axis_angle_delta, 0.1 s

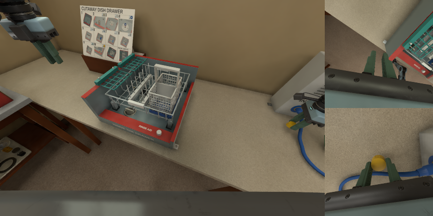R 479 -633 53, 1 0 -100, 87 -50 1, 33. L 597 404 310, -1 0 -100, 3 -100 0, 16. Base. Camera 200 0 502, 65 0 -76, 0 -100 0

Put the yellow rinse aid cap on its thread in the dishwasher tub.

right position: -0.4 4.8 2.6; rotation: 0.00 0.00 1.00 14.0; gripper: 2.4
left position: 0.0 0.0 0.0; rotation: 0.54 0.84 0.01 0.1
base: 0.0 0.0 0.0
